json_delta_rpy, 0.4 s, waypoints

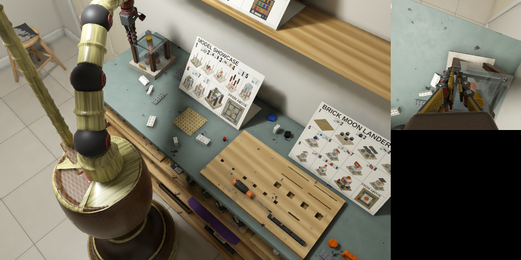R 524 560 188, 0 0 -100, 87 49 0, 8. Base. Camera -65 -753 1298, 35 47 -81, 79 -61 -1

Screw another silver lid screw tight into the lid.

{"arm": {"position": {"x": -5.8, "y": 2.4, "z": -2.0}, "rotation": {"roll": -0.3, "pitch": -0.1, "yaw": -57.1}, "grip": 0.00}, "base": {"forward": 0.0, "left": 0.1, "turn_left": 0.0}}
